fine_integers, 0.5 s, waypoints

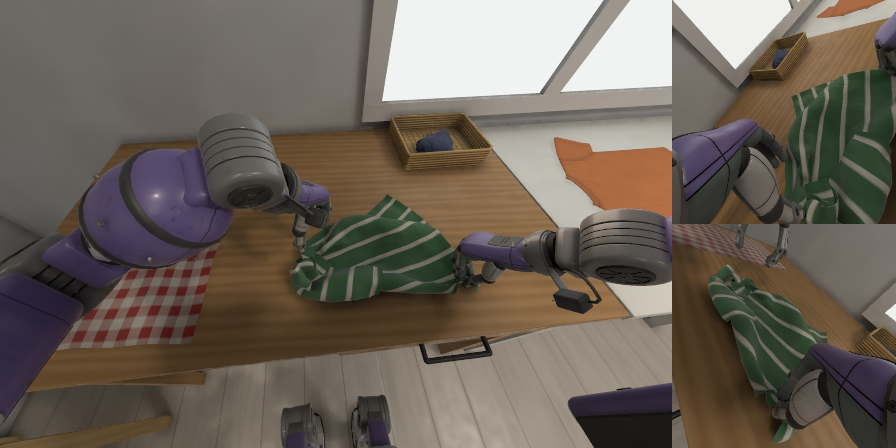R 321 -280 832, -13 1 -99, 84 53 -11, 0, tips 17 38 124, 21 49 125, 7 49 125, -13 47 121. L 409 13 909, -14 8 -99, -84 52 16, 56, tips 15 -11 125, 21 -83 125, 4 -82 125, -13 -83 122. Base. Head -6 54. Camera 172 -8 1260, 59 -6 -81, -10 -99 0
32114,-28036,83164,-14606,-26408,850,0,1728,3766,12436,2110,4943,12530,739,4942,12473,-1275,4659,12119,40904,1292,90913,14931,-26641,-2061,5628,1468,-1113,12465,2109,-8269,12546,386,-8214,12513,-1275,-8319,12183,0,0,0,-1048,9414

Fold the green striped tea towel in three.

32113,-28039,83173,-14605,-26404,836,0,2012,7292,10568,1860,2805,11418,516,3942,11914,-1279,4668,12123,49185,-8240,90969,12769,-28507,-492,5619,1474,-1123,12467,2037,-8242,12526,382,-8219,12509,-1320,-8282,12211,-4,-19,0,-1065,9418
